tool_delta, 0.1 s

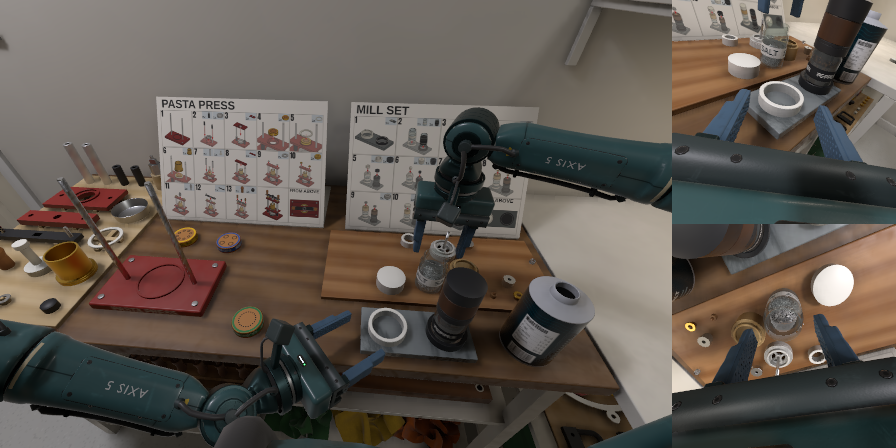R 184 376 385, 1 100 -1, -98 1 21, 64. L 37 439 247, 80 18 57, 58 -1 -82, 72. Base. Camera 493, 0 64 77, 100 0 0

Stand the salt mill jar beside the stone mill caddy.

R499500503500499500500 L500500500
